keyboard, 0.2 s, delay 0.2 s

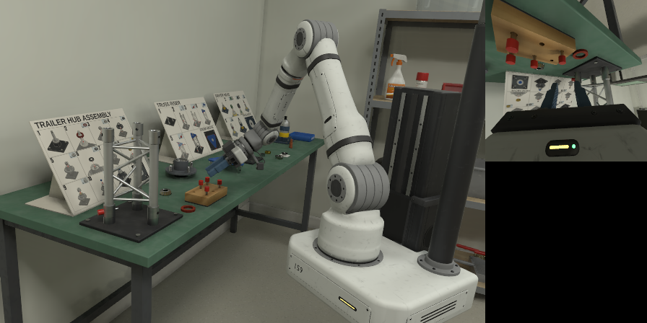R -79 372 1257, -77 61 -18, 25 2 -97, 32. Base. Camera 490, 2 26 97, 100 -7 0

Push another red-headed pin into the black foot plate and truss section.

-
